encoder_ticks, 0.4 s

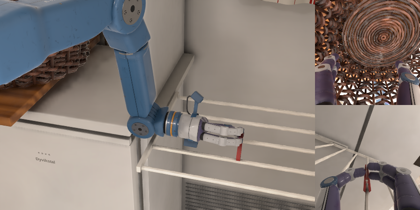R joints 94 17 82 -107 -86 -126, 489 -576 57, 0 -100 -2, -90 -1 43, 4, tips 0 -13 129, 12 8 130, -12 9 130. L joints 130 0 66 0 -63 90, 659 226 213, 0 0 -100, 0 -100 0, 126, tips 0 75 145, 12 -74 147, -12 -74 147. Torso joints 772. Camera -319 -629 625, 81 26 -52, 29 -96 -2
3113,2244,2975,831,1065,615,4,0,-13,129,12,8,130,-12,9,130,3530,2048,2798,2049,1326,3071,126,0,75,145,12,-74,147,-12,-74,147,772

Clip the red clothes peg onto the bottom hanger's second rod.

3116,2245,2983,830,1068,629,0,0,-4,124,12,3,127,-12,-1,125,3529,2047,2795,2049,1324,3072,126,0,75,145,12,-74,147,-12,-74,147,772
